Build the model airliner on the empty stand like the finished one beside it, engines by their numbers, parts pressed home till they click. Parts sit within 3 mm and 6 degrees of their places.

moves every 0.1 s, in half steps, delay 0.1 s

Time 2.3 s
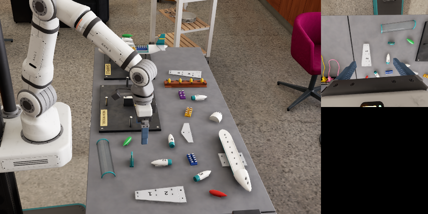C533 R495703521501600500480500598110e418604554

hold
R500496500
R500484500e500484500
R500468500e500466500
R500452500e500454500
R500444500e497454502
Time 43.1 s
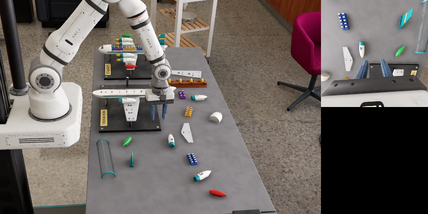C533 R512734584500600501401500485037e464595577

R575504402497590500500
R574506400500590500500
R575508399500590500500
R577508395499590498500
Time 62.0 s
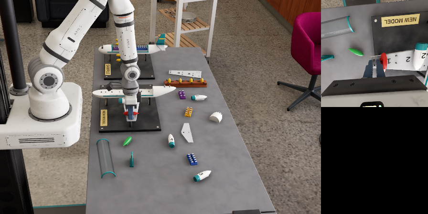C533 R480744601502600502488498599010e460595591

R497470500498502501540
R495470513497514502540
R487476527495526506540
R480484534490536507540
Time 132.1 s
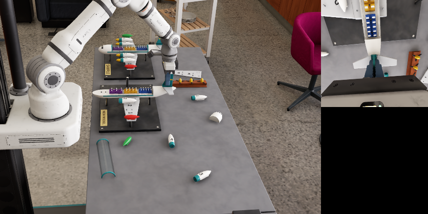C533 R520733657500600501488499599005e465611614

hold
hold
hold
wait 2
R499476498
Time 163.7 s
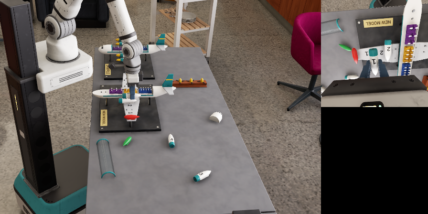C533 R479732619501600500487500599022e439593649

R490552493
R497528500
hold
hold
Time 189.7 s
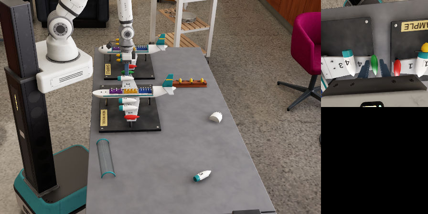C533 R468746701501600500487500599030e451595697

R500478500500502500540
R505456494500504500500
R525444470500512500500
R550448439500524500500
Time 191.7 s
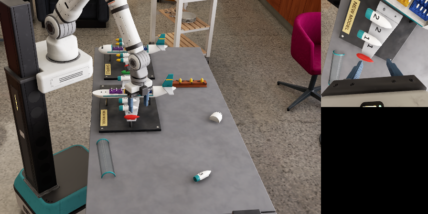C533 R487735602501600500579499561070e444602638

R440522376498532501500
R434526380500530500500
R427532385500528500500
R425538392497528500500
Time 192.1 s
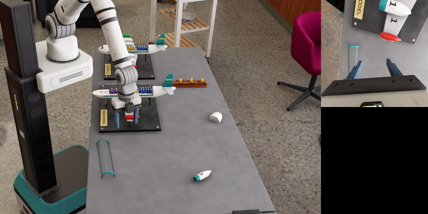C533 R475740576501600500591499542070e438609623

R428548406497524500500
R438554427498520501500
R459556453498514501500
R478548476
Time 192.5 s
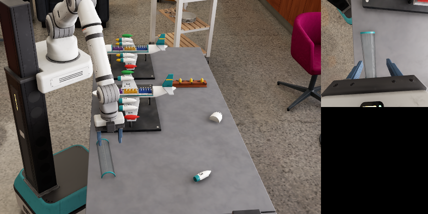C533 R461749557501600500597499526070e432619609

R491528491
R496510498500500500500
hold
hold
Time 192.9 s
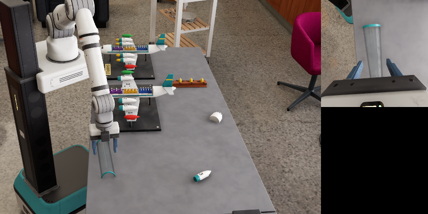C533 R458755553501600499597500523070e431624605

hold
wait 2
R502520499
R502538499
R500546500
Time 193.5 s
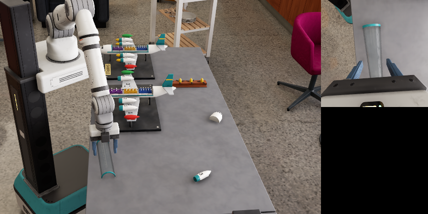C533 R458758553501600499597500523070e431625605

R500536500500500500491
R500522503
hold
R500500500500500500491
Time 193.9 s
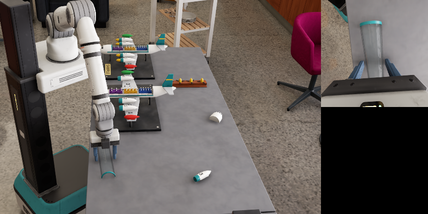C533 R458764553501600499597500523061e432630602

hold
R500500500500500500491
hold
hold
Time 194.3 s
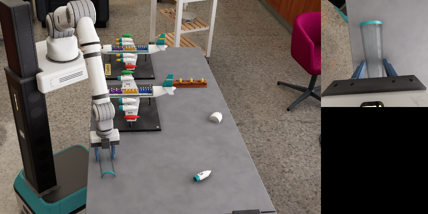C533 R458764553501600499597500523052e433630602

hold
R500500500500500500491
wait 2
R501478502
R502452506500498500500
R505420521500494500500
R508406541500488500500
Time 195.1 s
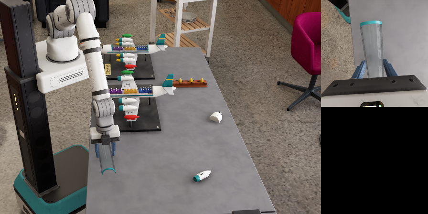C533 R458758554501600499597500524052e432627604

R513404569500478500500
R517414596500468500500
R522430617500460500500
R525446627501454502500
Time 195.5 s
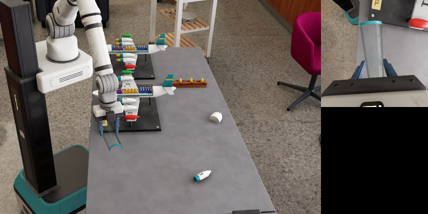C533 R461739569501600499591500540052e430610617

R526462632501448502500
R525474635501444502500
R525482637502442499500
R526488639502438499500
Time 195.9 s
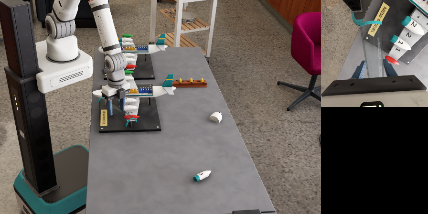C533 R466732596500600499571501571052e432597634

R528492638502436499500
R528496638501434502500
R528502638501434502500
R525508635503434500500
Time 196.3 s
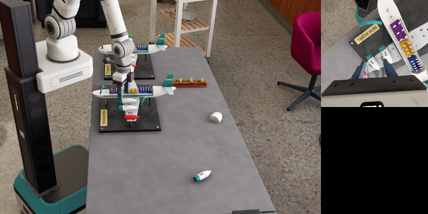C533 R471731624500600499533501594052e435590649

R524516623502438499500
R520526604502448499500
R516534570502466499500
R508536536503482500500
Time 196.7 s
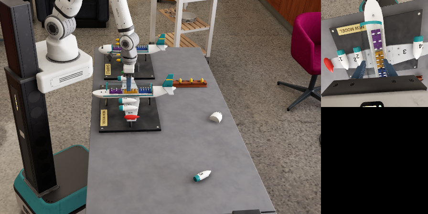C533 R475735648501600499493501600052e440590661

R504524512
R502510503500498500500
hold
hold
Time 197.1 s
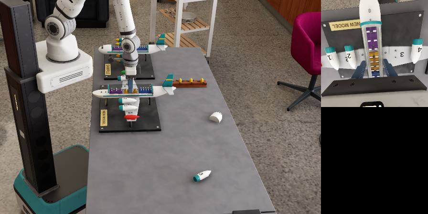C533 R476739651501600500488500599052e446593662

hold
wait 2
R502504499
R502506499
R503508500
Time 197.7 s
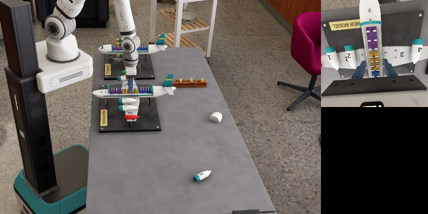C533 R476739651501600500488500599052e446593662

R501506502
R500504500
R499504498
R500506500
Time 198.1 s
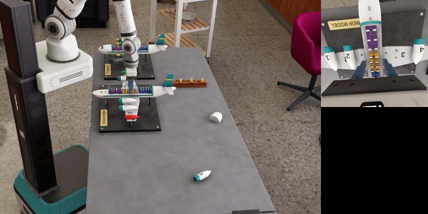C533 R477740651501600500488500599052e447594662

R500506500
R500506500
R500506500
R500506500
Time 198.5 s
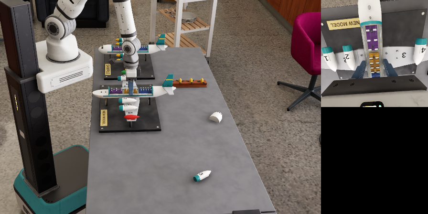C533 R477742651501600500488500599052e448595661

hold
hold
R500514500
R500520500
R500526500
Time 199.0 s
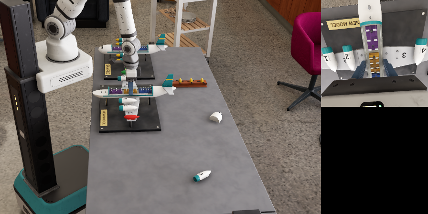C533 R477742651501600500488500599052e449595661

R500530500
hold
hold
R500520500
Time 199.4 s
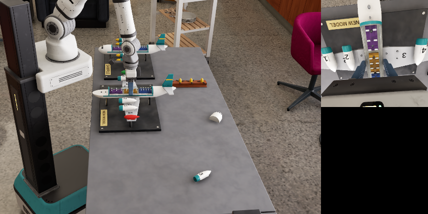C533 R477742651501600500488500599052e449595661

R500512500
R500510500
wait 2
R500502500
R500496500
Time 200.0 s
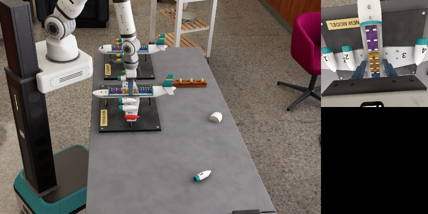C533 R477742651501600500488500599052e449595661

hold
hold
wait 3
R500496500500500500512
hold
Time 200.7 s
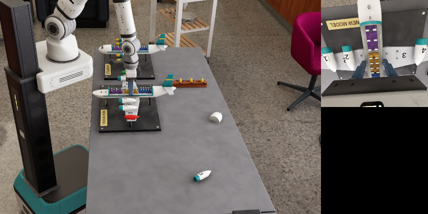C533 R477742651501600500488500599052e448595661

hold
hold
hold
R500500500
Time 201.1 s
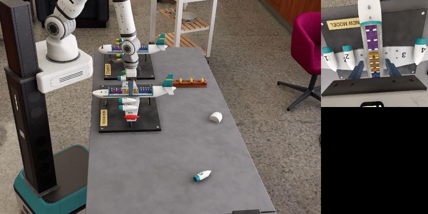C533 R477741651501600500488500599064e448594661

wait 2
R502478499
R510454500500502497491
R543438506501514492500
R580440516503528488500
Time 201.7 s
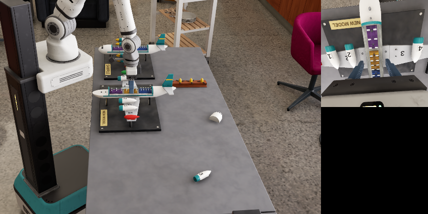C533 R478737651502600500489500599064e444592663

R612452536510546490500
R622466557518560494491
R621478573528570502500
R617486584535574507491
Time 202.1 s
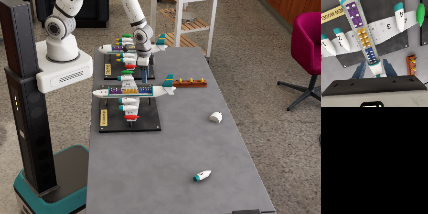C533 R497727657509600505518494598046e444590668

R610492588540574511500
R605496592539572514495
R604498593543570518500
R603500596545566522500
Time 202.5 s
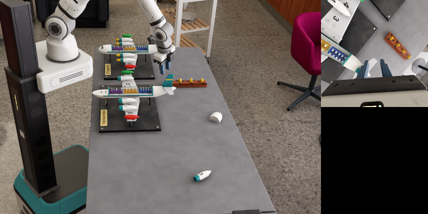C533 R520724675509596525564475572033e454597671

R606504596546562523500
R606510596547558525500
R609518594549554527500
R611530590548550529500
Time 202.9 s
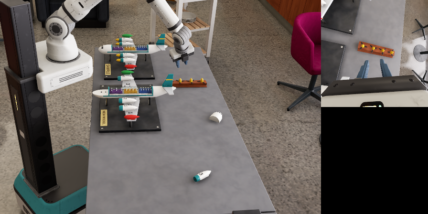C533 R541725695510586550592473529033e468610673

R608548582545544529500
R601566573543536526500
R578584554534526520500
R553594536523516515500
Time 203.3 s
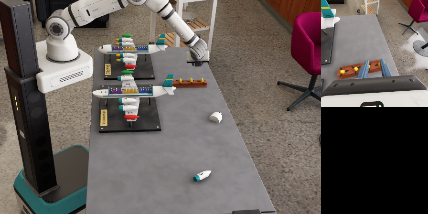C533 R562733712512569571599489493033e483634676

R526586519513510511500
R509568506506506505500
R502538499
hold
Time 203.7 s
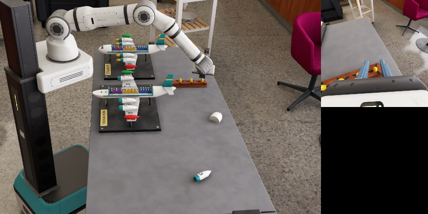C533 R570749717512562577599499485033e490655676

hold
hold
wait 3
R498516501
R498530501
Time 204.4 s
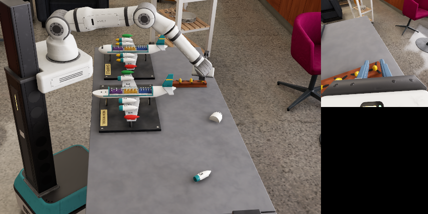C533 R570751717513562578599499484033e490656676

R498534501
R500526500500498500468
R499514498
hold
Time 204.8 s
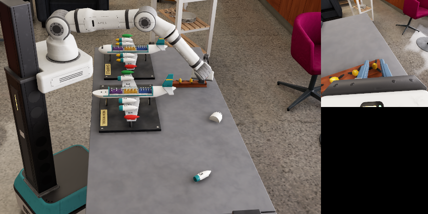C533 R570757717513562578599499485033e491661676

hold
hold
hold
hold
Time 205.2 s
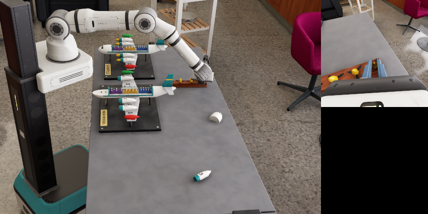C533 R569758717512562578599499485015e491662676

hold
R500476500
R500450500500500497500
R495414494500498493500
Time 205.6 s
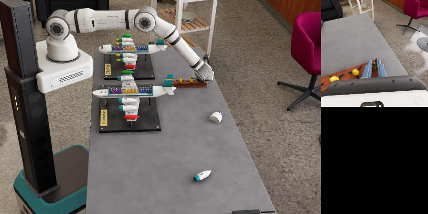C533 R570755717513562578599499485014e491661676

R486396488499496488500
R467382475496492481500
R446382465495486472500
R426392452490480463500
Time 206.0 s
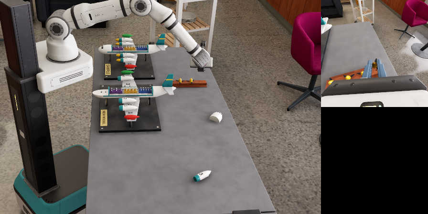C533 R565734713517562577599488488014e486641675

R414408441487476455500
R411428434484474450500
R411444431482472447500
R415458430479472446500
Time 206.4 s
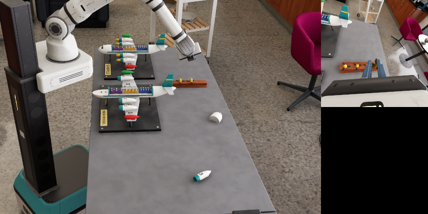C533 R548716701525562574590457506014e472616670

R418468431476472446500
R423474427473474445500
R426480425470474448500
R428484424467476450500
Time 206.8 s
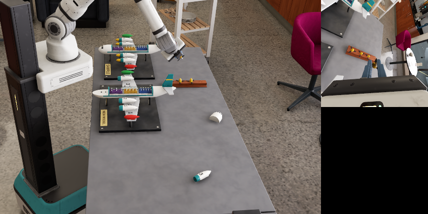C533 R532710687536563569564430531014e457601664

R430488423464476450500
R432492419461476452500
R434494415459478453500
R433494410457480457500
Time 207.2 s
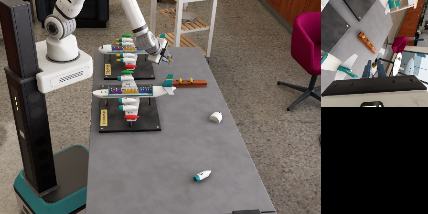C533 R518707670547565559531425558014e444593659

R431496407454480459500
R428498399449482463500
R426500393447484467500
R422502388445486471500
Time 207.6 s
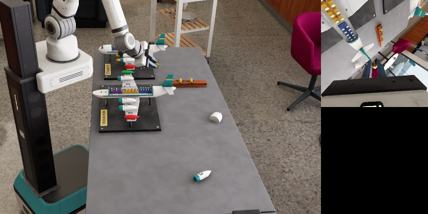C533 R503706651560567544502444583014e432587654

R417506385444488476500
R413516385447490484500
R408526389451494491500
R405544398460496496500
